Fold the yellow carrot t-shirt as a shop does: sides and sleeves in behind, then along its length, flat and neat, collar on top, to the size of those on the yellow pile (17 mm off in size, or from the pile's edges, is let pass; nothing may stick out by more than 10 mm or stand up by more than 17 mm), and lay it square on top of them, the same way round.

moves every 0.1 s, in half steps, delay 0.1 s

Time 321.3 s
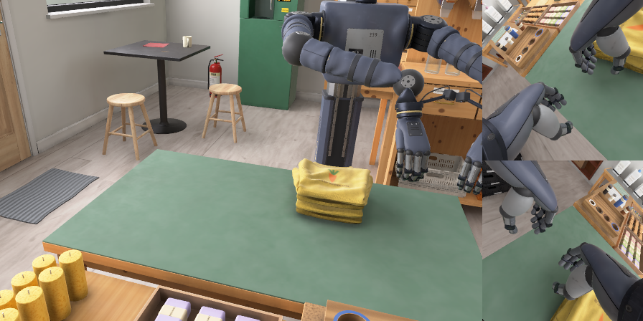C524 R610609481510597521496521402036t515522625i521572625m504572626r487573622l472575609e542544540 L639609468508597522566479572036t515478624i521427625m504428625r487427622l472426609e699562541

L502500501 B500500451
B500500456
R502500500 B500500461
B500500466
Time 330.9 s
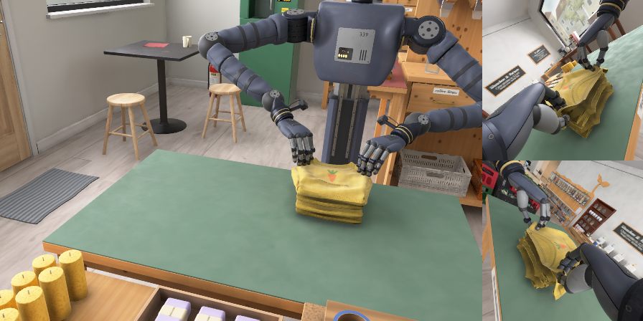C524 R551623523517593467543462418000t515543621i521557624m504558624r487556622l472558610e476555606 L593624510458587473573550547004t514460622i521442624m504441625r487444622l472442609e708585554

Rt501506498i500495499r500499500l500499500 Lt505475488i499515494m500509496
Lt504476488m501509496r500501500
Rt501508497i500494498m500496499r500498500l500499500 Lt505474486i499517493m501510496r501502500l500501500
Rt501509497 L501504497t505473486m501511496
R499502498
Rm501496499l500499500 Lt505473485i499518492l500501500
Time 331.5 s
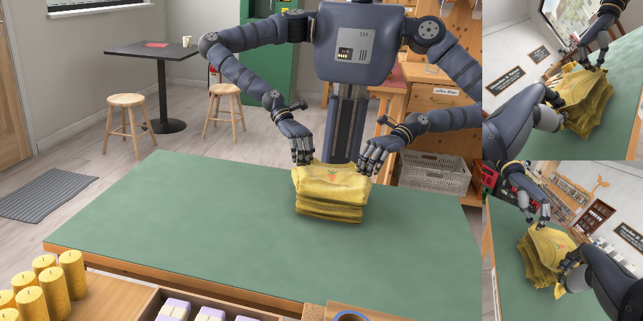C524 R551623523517593466543462418000t516542622i521556624m503558625r487554622l472556610e476555606 L593624510458586473573550547000t514457622i521442625m504442625r488447622l472445609e708585554

Lt505472485i499519492m500512495r500502500
R500500500
R500498500i499493498r501499499 L501502497
R499496498 L501500497
R499492496 L501496496
R499488496t501510497r500499500l501499500 L500490494l500501500
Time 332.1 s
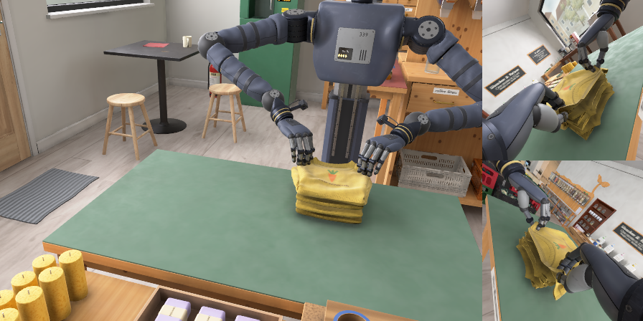C524 R551623523517593466543462418000t516542622i521556625m504558625r488553621l472555609e476555606 L593624510458587473573550547000t513457622i519442625m503443625r488448622l472446609e708585553

R498482494t501510496m500496498 L500482494t505475487i501518493m502510496
R497476492 L498476494t504482492i502514495m502508497
R499472492t501510496m500496499 L497472492t503490497i502510497m501506498
R499470492m500496499 L497468491
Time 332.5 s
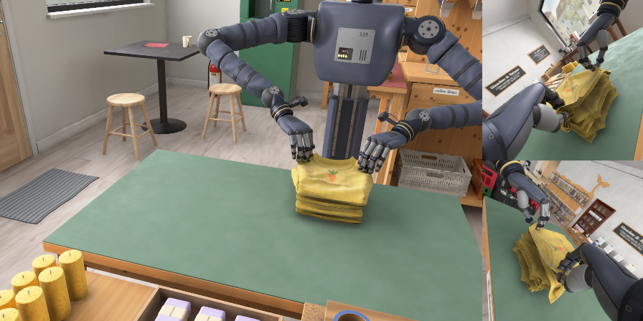C524 R551620521517593467543462418000t516542622i520556625m504557625r488553621l473555610e476552605 L593621509458587473573550547000t514457622i519442625m504443626r488448622l472447609e708583552

R498476494 L497474492t502489496
R499488496t501510496i500492497 Lt502488496m500507497
Rr500499500l500499500
hold
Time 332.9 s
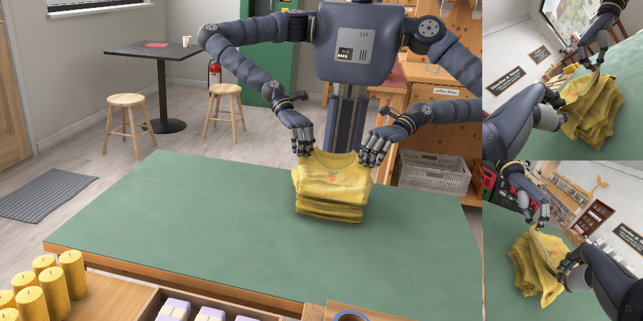C524 R550614520518593467543462418000t516542622i521556625m504555624r488552621l473554609e476547605 L592615507458587473573550547001t515458623i521442625m504443626r488448622l472447609e708581549

Lr500501499
Lt502488495l501501500
hold
hold
R502500499
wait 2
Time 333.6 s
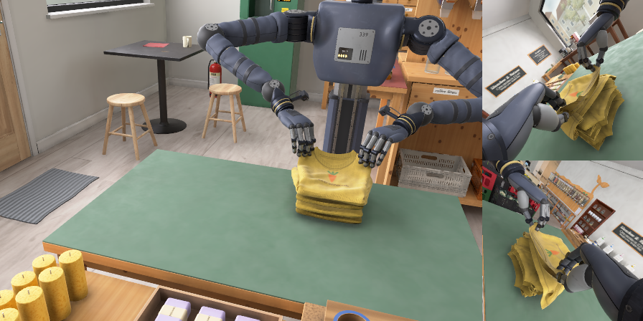C524 R551614520518593467543462418000t516542622i521556625m504555624r488551621l473553609e476548604 L592615507458587473573550547001t515458623i521442626m503443626r488450621l473448609e708581549

hold
R499488496503504501500 L498486494503498497500
R497476491505506502500e506462481 L496474489506496492500
R497470484508508504500 L495470485505494490500t502486494i499511496m501507497e489472468
R496472482508508504500 L497472484507494489500t502488495i499510496m501506497
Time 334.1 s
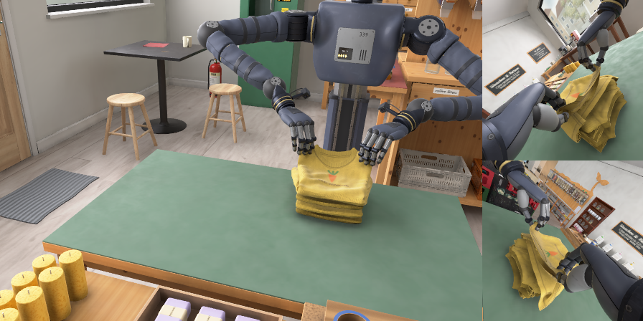C524 R550612519516593468542464416000t516542622i521556625m504555624r488551621l473553609e476544602 L592613506461588474574547549001t515458623i521442625m503443626r488449621l473448609e707579547

R496474482505508502500 L496472482507494491500
R496474482505508502500 L494474483507494491500i499510497
R495476480508508504500 L493474481507494491500
R495478479508508504500 L493476479507494489500
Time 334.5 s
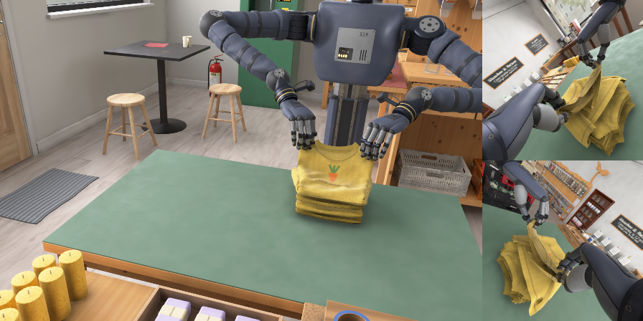C524 R549607516513595471538468413000t516542622i521556625m504555624r488551621l473553609e478535598 L591608503467592477574540554001t515458623i521442625m504443626r488449621l473448609e704574540

R496478478505508502500 L492478477505494490500
R495480479505510502500 L492478477506494492500
R494480477507510502500 L493478475507494491500
R493482473507510502500 L491480474507496491500
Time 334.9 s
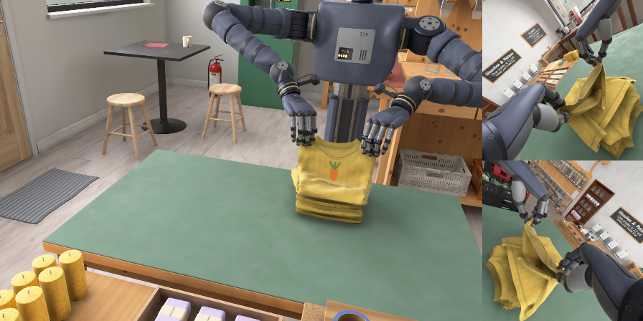C524 R548602510509597476532474409000t516542622i521556625m504555624r488551621l473553609e482528594 L590602498476595481574531560001t515459623i521443626m504444626r488449621l473448609e699570535

R492484471507510502500 L492482471507494491500
R494484470508508504500e527462475 L491482469507494491500
R493482469506508504500e529464475 L491482469507494491500
R492486471505508502500e521476482 L490486472506494492500
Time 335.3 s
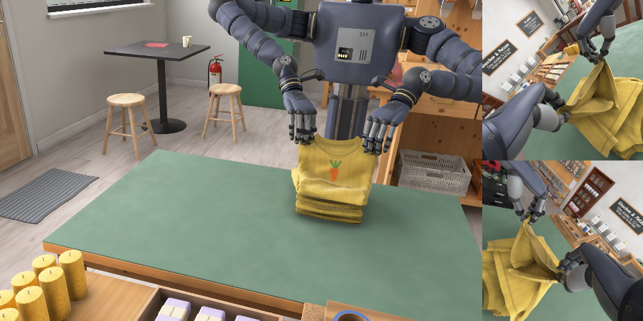C524 R546598504506598481526480405000t516542622i521556625m504555624r488551621l473553609e487521589 L588598492483598486573522564001t515459623i521443626m504444626r488449621l473448609e693567530

R494492483504506501500e509494490 L493492481
Re503500497
R500500500 L501500502500500500500
L501498502
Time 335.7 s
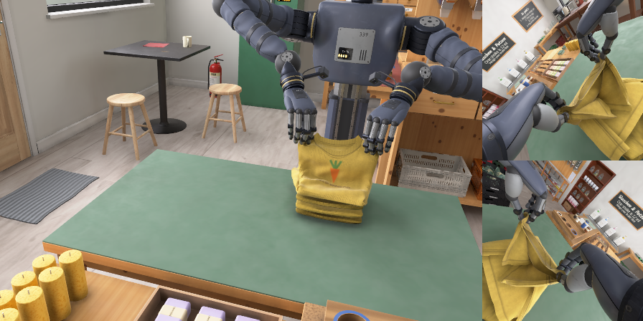C524 R545596500504599484522483404000t516542622i521556625m504555624r488551621l473553609e489518586 L587597488487598488572518567001t515459623i520443626m504444626r488449621l473448609e689565528

hold
L500500500
B502500499
B511500500
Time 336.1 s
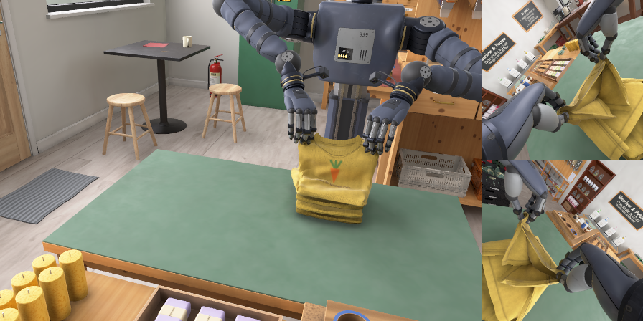C524 R545596500504599483522483404000t516542622i521556625m504555624r488551621l473553609e490518586 L587596488487598488572518567001t515459623i520443626m504444626r488449621l473448609e689565528

B526500500
L498504494502500499500 B540500500
B550500500
B554500500
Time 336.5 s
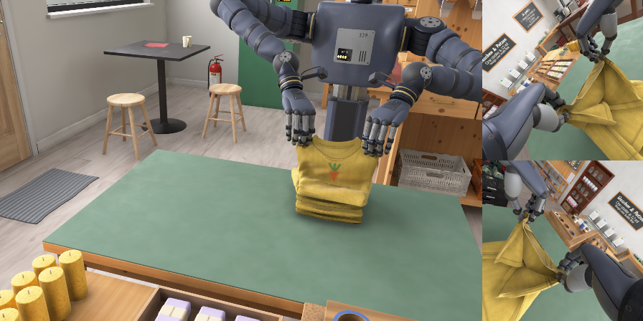C524 R542596492504598483522482404000t516542622i521556625m504555624r488551621l473553609e486518577 L584596480487598488572518567001t515459623i520443626m504444626r488449621l473448609e685565518

B552500500
B545500500
B534500500
B518500500
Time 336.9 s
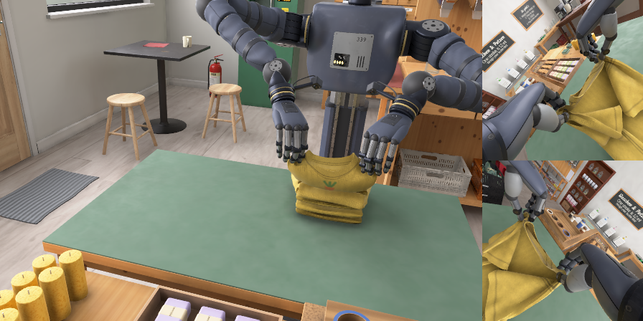C524 R535597472504599484522483404000t516543622i521556625m504555624r488551621l473553609e479518556 L576597459487599489573517567001t515459623i520443626m504444626r488449621l473448609e678565497

hold
hold
hold
hold
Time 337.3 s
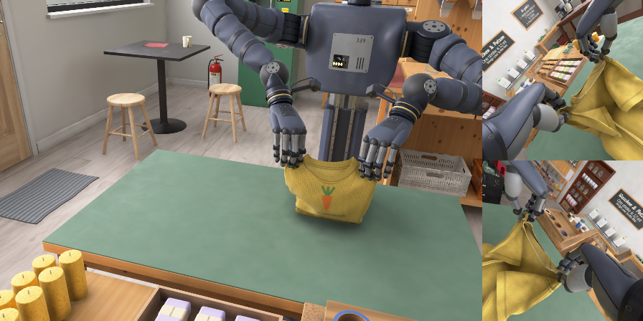C524 R533596466504599483522483404000t516543622i521556625m504555624r488551621l473553609e477518552 L574596454487599488573517567001t515459623i520443626m504444626r488449621l473448609e676565493

hold
hold
hold
hold
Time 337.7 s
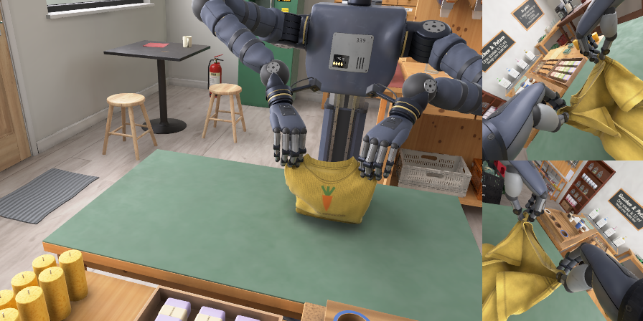C524 R533597466504599483522483404000t516543622i521556625m504555624r488551621l473553609e477518552 L574597453487599488573517567001t515459623i520443626m504444626r488449621l473448609e676565493

hold
hold
R494508470503502501500 L494508470501498497500
R491514444507502502500e528510465 L489514445504498494500
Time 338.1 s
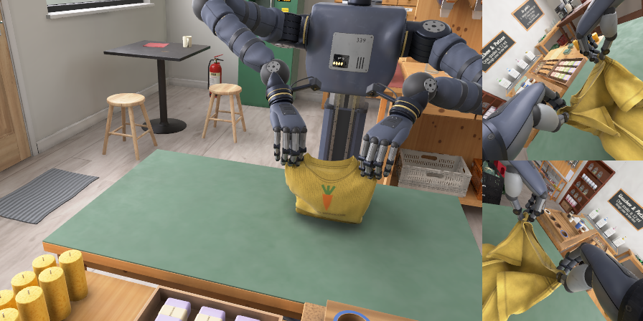C524 R533596466504599483522483404000t516543622i521556625m504555624r488551621l473553609e477518552 L574596454487598488573517567001t515459623i520443626m504444626r488449621l473448609e676565493

R490520436507502502500e530522460 L488520436506496494500t502485494i500510496m500507497
R489522440507504502500t501514495i499491497m500497499e525532463 L489522440505496496500t503482493i500512495
R490522448507504502500t502517493i499489496m500496498e528530465 L488522449505496496500t503479490i499514494m501508496
R492524458507504502500t502521491i499486495m500494498 L491522457504496494500t504475489i499516494m501509496
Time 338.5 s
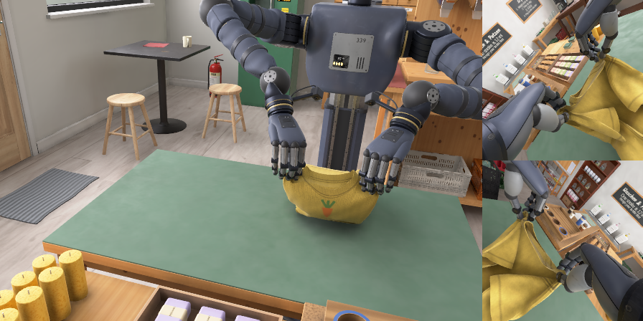C524 R531601454502599488520488403000t516543622i521556625m504555624r488551621l473553609e483522544 L572601441491599492572512569000t515459623i521443625m504444626r488449621l473448609e669565490

R492526465505504502500t503524488i499484493m501493497 L492526465502498495500t504472486i499517493m501511495
R492528467504504501500t503523489i499484494r500499500l500499500 L493530469503498497500t505470483i499519491
R491534469504504501500t502515493i500488496m500496498 L492536471503496497500t504469483i498520491m500512494r500501500
R491538474504502501500t501511496i500490497m500497499 L493538473502496495500t503476488i497516493m500510495
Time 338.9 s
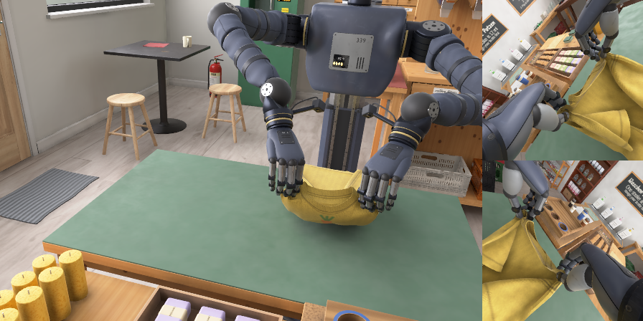C524 R529606446501600493518493402000t516544623i520556625m504554624r488551621l473553609e489528537 L571605434495600495571507570000t515458623i522443626m504443626r488449621l473448609e662566488

R492538477505502502500m500496499r500499500l500499500 L492538477502496495500t502481491i495512495m501509496
R493538479505504502500t501512495 L493538479503496497500t502491497i494508498m501506498l500501500
R496538482504504501500r500499500 L494538483503496497500t503491497i497509497
R497538486504504501500t501513495i499490496l500499500e524528483 L497538486503496497500m501507497
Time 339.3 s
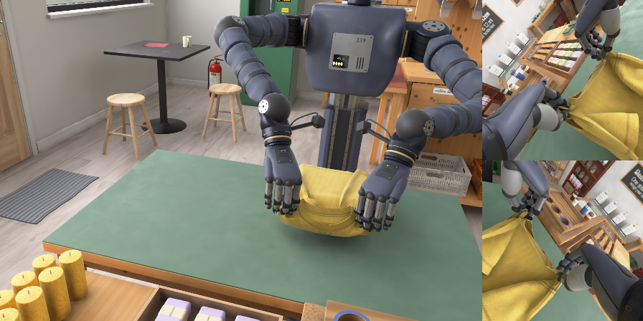C524 R527615440500600498515498401000t516543623i521556626m504554625r488550621l473552610e494536533 L569615428498600498569503573000t514455622i523443626m504444626r488450621l473448609e655568488

R499536490505502502500e524526485 L497536491505498496500t503489496i498511496m501507497r500501500l500501500
R497536492505500502500e521528488 L497536492505500496500i499511496
R496536495504500501500 L498536494502500495500
R498534494504500501500 L498534494502500495500
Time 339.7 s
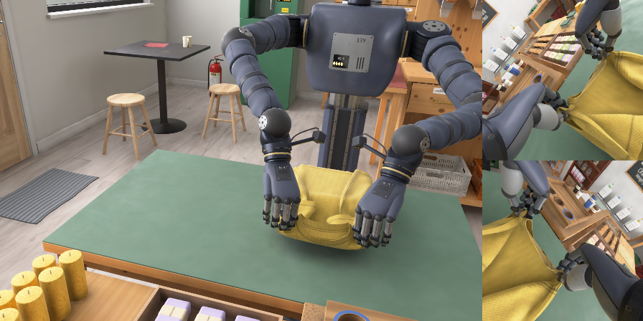C524 R527623438500600502514502401000t516543623i521556626m504554625r488549621l473551610e499542530 L568623426501600502568498574000t514455622i521443626m504444626r488451621l473449609e650570488

R498534494504500501500 L499534496503500497500
R499536496505500502500 L499536498503500497500
R501536496505500502500 L499534498505500496500
R501532496504500501500 L499530498505500496500
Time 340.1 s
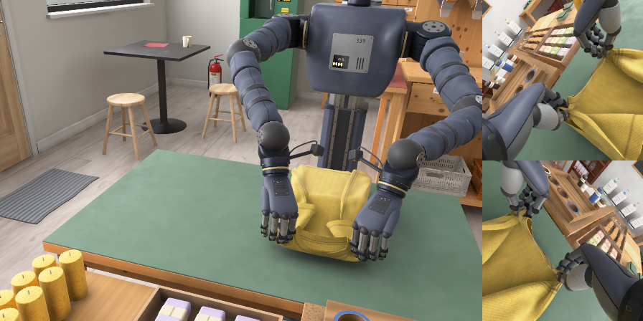C524 R526631437499600506514506401000t516543623i521556626m504554625r488549621l473551610e503549529 L568631425504600504567494574000t514455622i522443626m504444626r488451621l473449609e645572489

R500520500 L499520498
hold
R498498501
hold
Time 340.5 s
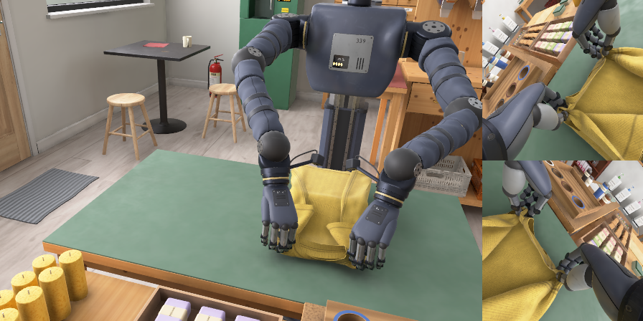C524 R526636437499600508514508401000t516543623i521556626m504554625r488549621l473551610e506554528 L568635424506600507567491573000t514455622i522443626m504444626r488451621l473449609e642573490

hold
hold
L502500499
hold
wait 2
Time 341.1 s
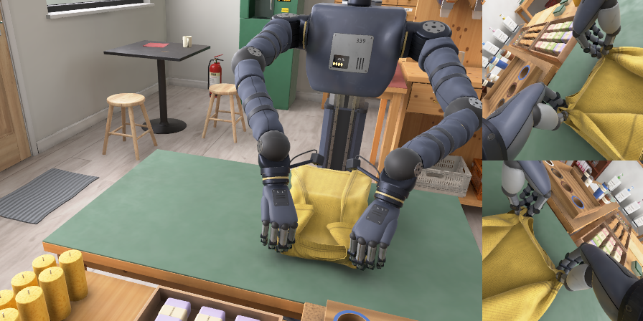C524 R526635437499600508514508401000t516543623i521556626m504554625r488549621l473551610e506554528 L568635424506600507567491573000t514455622i522443626m504444626r488451621l473449609e642573490

R500502500t501511496i499491497l500501500 L500502500t503491496i499510496r500499501l500499500
R501504497t500503498i499496498m500500499r500504500l499505500 L499504498t502498499i499505498m501503498r499495501l499495500
Rt499494501i500501500m500504500r500508500l500509500 L497504499t501507502i499500499m500498499r500492500l499491500
R501502497t499492501i500503500m500505500r500508500 L497502499t501510502i499498500m500497499r500490500l500493500
R499502496t500488501i500507500m500508500r500509500l500508500 L497502497t501513502i499495500m500494499r500492500l500492500
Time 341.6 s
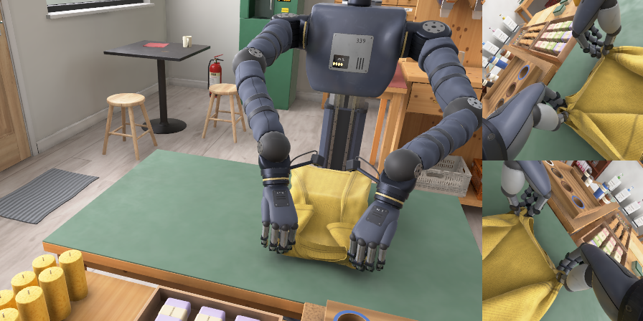C524 R526636436499600508514508401000t516542623i521556625m504555625r488552621l472554609e507554528 L568636424506600507567491573000t514456622i522443626m504444626r487448622l472446609e641574490

R501502496t500493501i500504500m500504500r500505500 L497500497t501508501i500496500m500496500
R501502496t500494500i500505500m500505500r500507500l500507500 L496500495t500506500i500494500m500494500r500494500l500493500
R500500494i500504500m500504500 L498500494t500502500i500497500m500497500r500496500
R498498494t500495500i500505500m500505500r500506500l500505500 L498500494t500504500i500495500m500495500r500494500l500494500
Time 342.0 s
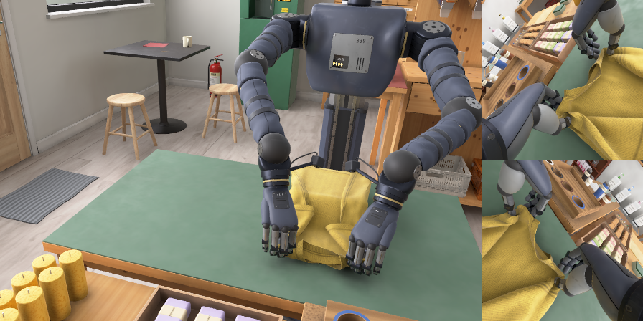C524 R526636435499600508514508401016t515531624i521562625m504562625r488562621l472564610e508556527 L567636423506600507567491573017t515470625i521437626m504438625r487438622l472436609e640573490

R497498492 L497498492i500497500m500497500r500497500l500497500
R499498490i500502500m500502500l500503500 L497496491498500501500t500503500i500497500m500497500r500497500l500497500
R497496491498500501500t500498500i500502500m500502500r500501500 L497494491497500503500t500502500r500498500e497490497
R497492491496500499500 L497490491495500504500
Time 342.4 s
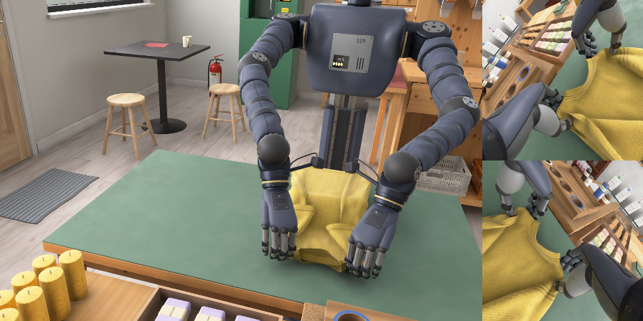C524 R526636434499600508514508401026t515526624i521567625m504567625r488568621l472570610e511557527 L567636422506600506567492573026t515473625i521433626m504433625r487433622l472431609e638573490

R497486492494500500500r500501500 L499486492t500501500i500499500m500499500l500499500
R497480497496498499500 L499482496497502503500t500501500
R497472499496496499500l500501500 L499474498497504503500t500501500r500499500
R498466501496496499500 L503466501497504503500
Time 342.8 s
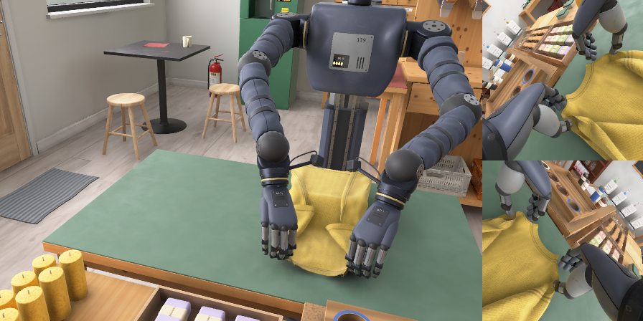C524 R525633432499600505514505401028t515525624i521568625m504569625r488569621l472571610e510556527 L566633420503600503568495573028t515474625i521431626m504431625r487431622l472429609e639571489

R499460503496496499500t500499500i500501500m500501500r500501500 L504458501497504503500t500501500m500499500l500499500
R497458503496496499500e473468507 L504458501497504503500
R497458503495494498500e475466507 L504460501497506503500
R498462513497488499500e469472513 L505462509499512503500
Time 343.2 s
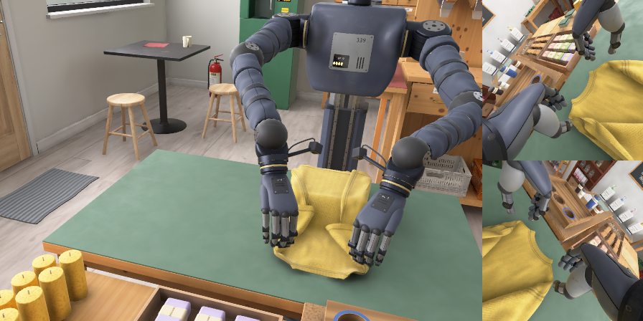C524 R525625432499600501517501402029t515525624i521569625m504569625r488570621l472571610e504550528 L567625420501600501570499571029t515475625i521431626m504431625r487430622l472428609e644569488

R500466525500482500500e464474517 L510464518500518500500
R506466540500478500500 L515466531500522500500
R509468554500478500500 L519470540500522500500
R511474560500480500500 L519476546500520500500
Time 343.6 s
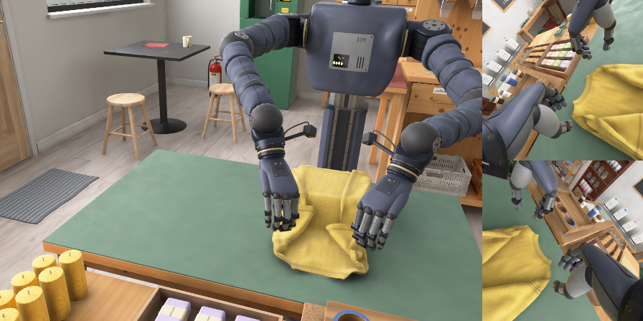C524 R525618436499600500527500404030t515524624i521569625m504570625r488570621l472571610e496543532 L568618422500600500577500564030t515475625i521431626m504430625r487430622l472428609e650567487

R513482559502478499500 L517484547500522500500
R514492557501476497500 L515492543502524499500
R512498553501474497500 L515498541502526499500
R512502551502472499500 L513500542503528501500
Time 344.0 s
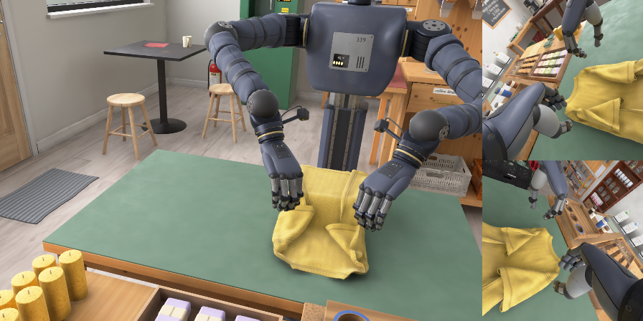C524 R528613450500600499545500411030t515524624i521569625m504570625r488570621l472571610e485539540 L572614433500600499588500548030t515475625i521431626m504430625r487430622l472428609e659567489

R514500552500472500500e473500525 L514500544502528499500
R515500554500472500500 L514500544500528500500
R514500550502474499500 L513500542500526500500e525498506
R509500531502484499500 L509500526500516500500
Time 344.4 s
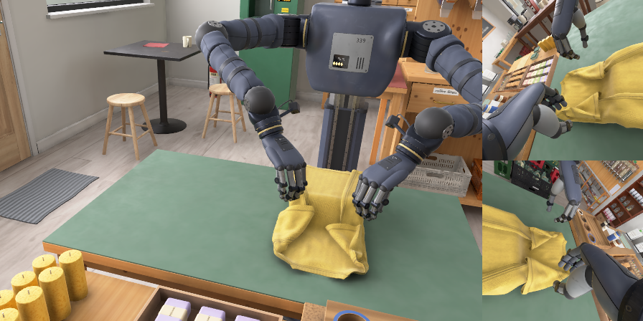C524 R530614460500600499560499420030t515524624i521569625m504570625r488570621l472571610e479540546 L575614441500600500595500531030t515475625i521431626m504430625r487430622l472428609e665568490

hold
hold
hold
hold
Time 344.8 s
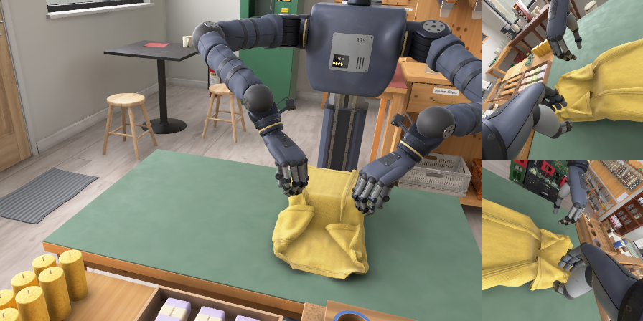C524 R532613465500600499568500427030t515524624i521569625m504570625r488570621l472571610e477540547 L576614446500600499598500522030t515475625i521431626m504430625r487430622l472428609e667568491

hold
L499498503
hold
hold
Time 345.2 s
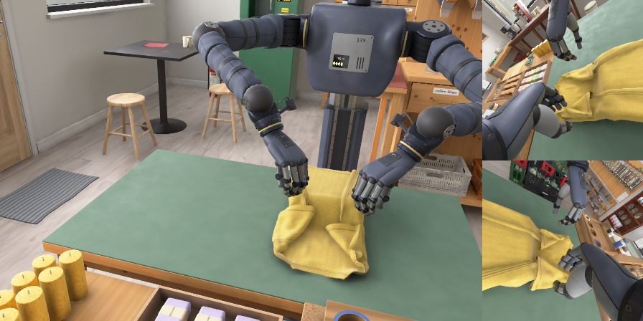C524 R532613465500600500568500426030t515524624i521569625m504570625r488570621l472571610e477540547 L576613446500600499598500522030t515475625i521431626m504430625r487430622l472428609e667568491

hold
R495510510492492490500t500499500i500501500m500501500r500501500l500501500 L498508507501508502500
R488520519484484478500t500498500i500502500m500502500r500502500l500502500 L496516514501516502500
R480526522480482473500 L495522517501518502500
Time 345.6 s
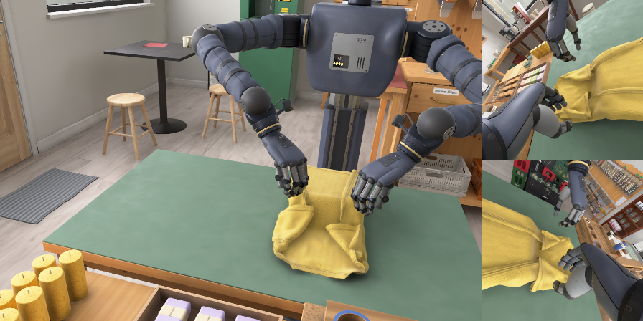C524 R532615466505600496571494429031t515524624i521570625m504570625r488571621l472572610e476543549 L576615447499600500598501518030t515475625i521431626m504430625r487430622l472428609e667568491

R480526520480482473500t500498500i500502500m500502500r500502500l500503500 L495520515501518502500
R485526516481482475500l500502500 L496520514499518504500
R488524515481482475500t501498500i500502500m500502500r500502500l500502500 L498520513499518504500
R490524514480482473500 L500522511501518502500
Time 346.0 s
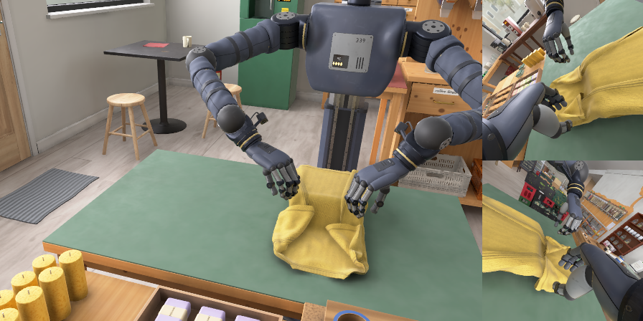C524 R529620470526595484576470442035t514522624i521572625m504572625r488573621l472575610e471560560 L575619450497600500600503504030t515475625i521431626m504430625r487430622l472428609e666571492

R489526512480482473500t500497500i500502500m500502500r500502500l500502500 L496520508501518502500
R493526509480482473500t500498500 L496520508499518503500
R496526506481484475500 L499520504499518503500
R499524504488490485500 L501520504501512502500
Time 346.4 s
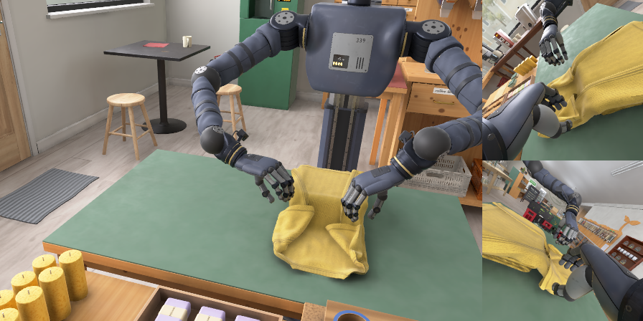C524 R527625472547585475574447458040t515520624i521574626m504574625r488575621l472577610e474576566 L574624452495600500599504490030t515475625i521431626m504430625r487430622l472428609e665574492

R501522504 L501520502
R503520503 L499520503
R503520501 L499520503
R504520501 L499520503
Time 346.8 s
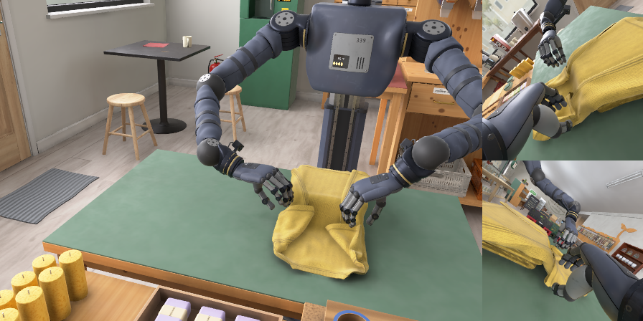C524 R528630472551582474573442462040t515519624i521574626m504575625r488575621l472577610e478582566 L574628453495600501599505487030t515475625i521431626m504430625r487430622l472428609e663576493

R506520500 L499520503
R508520499 L500520500
R508518497 L500518500
R506510498 L501510502
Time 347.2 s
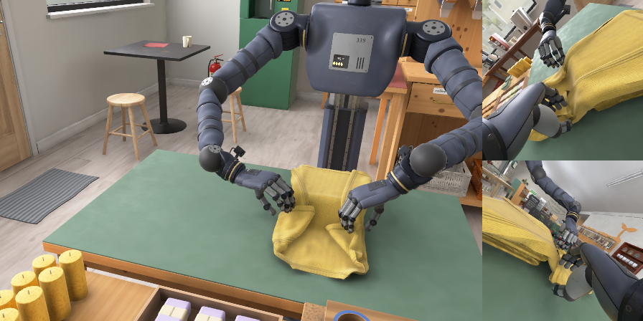C524 R529634472551582474573443462040t515519624i521574626m504575625r488575621l472577610e480584565 L574633453495600501599505487030t515475625i521431626m504430625r487430622l472428609e662578494

hold
R501500502 L500500500
L500500500
hold
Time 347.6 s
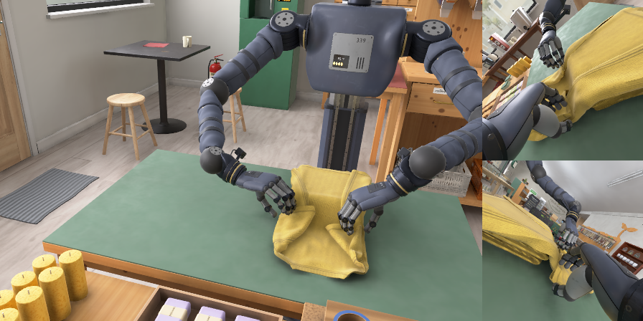C524 R530635472551582474573443462040t515519624i521574626m504575625r488575621l472577610e481585565 L574633453495600501599505487030t515475625i521431626m504430625r487430622l472428609e662578494

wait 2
R500502500t500502500i500498500m500499500r500499500l500499500 Lt500498500i500501500m500502500r500502500l500502500
R497506499t500504500i500497500r500494500l500494500 L501500497t500496499i500503499m500501499r500507500l500507500
R497506499t501516497i500492498m500496499 Lt501490498i500505499m500502499
R498506501t500504500i500495500m500495500r500495500 L499500498t500499500i500501500m501500500
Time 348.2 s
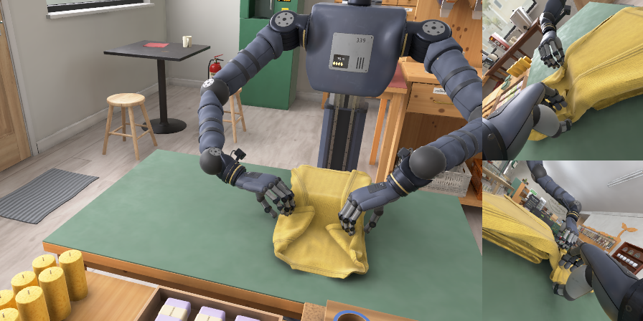C524 R529635472551582474573443462037t515521624i521573625m504574625r488573621l472575610e481585565 L574634453495600501599505487027t515474624i521432625m504432625r487433622l472431609e662578494

R498506501t500501501i500496501r500497500l501497500 L499500498t501493498i500503499m500502500
R498506501t499499502i500498501m500496501r500496500l500496500 Lt502482494i500510497m500506499r500501500l500501500
Ri500496500m500496501 Lt503469487i499517494m500510497
R500504500t500505500i500495500m500495500r500495500l500495500 L500500500t503475488i499514495m500509497r500502500l500502500
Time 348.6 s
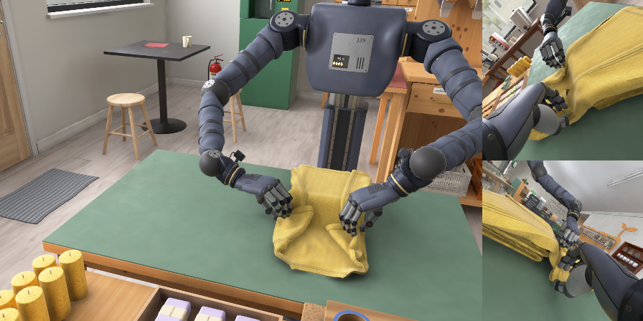C524 R529637472551582474573443462025t515528625i521566626m504568625r488566621l472568610e482585564 L574634452495600501599505487004t517458620i521441623m504436624r487437622l472436609e661578494

R499504498t500503499i500498499r500496500 L501500497t502481491i499513496m500506498r500503500l500503500
Rt501516495i500491497m500495498r500494500l500494500 Lm500505499r500503500l501503500
R498502501t503528489i499485495m500492497r500495500 Lt503482491i500516494r500503500l501503500
R498502501t504532485i499483494m501491497 Lt503481491i500517494m501506499r500503500l500503500
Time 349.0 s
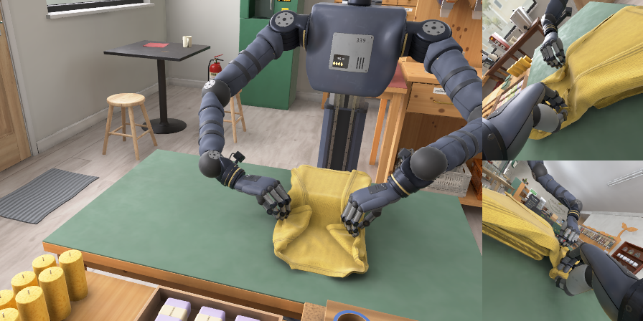C524 R529638472551582474573443462013t515534623i521561624m504563625r488561621l472563610e482586564 L574634452495600501599505487000t516453619i520440624m504441623r487440622l472438609e661578494

Rt503521489i499488495r500498500l501498500 Lt503481490i500518493r500503500l500503500
R500502500i499486494m500496498r500498500l501497500 L500502500t503480490i499519493m500506498r500503500l500503500
Rt504516492m500496499r500498500 Lt503480489i499520493m500507498
Ri500484494r500498500l500497500 L500500500r500502500l500502500
